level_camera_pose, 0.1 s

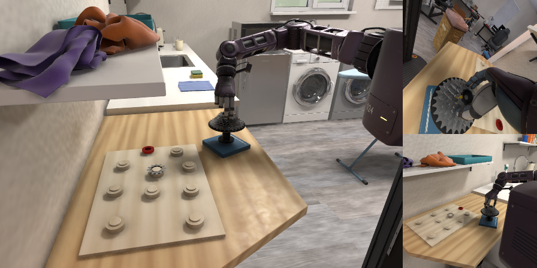R 86 327 829, -2 100 -1, -6 -1 -100, 52, tips 13 6 104, 20 70 105, 5 71 105, -9 34 51, -18 34 46. Base. Camera 1335, 0 44 90, 100 0 0
R522582457498600499494499400052t500500500i500500500m500500500r500500500l500500500 B500500500

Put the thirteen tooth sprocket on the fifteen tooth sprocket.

R522582457498600499493499400038t501502500i500499500m500499500
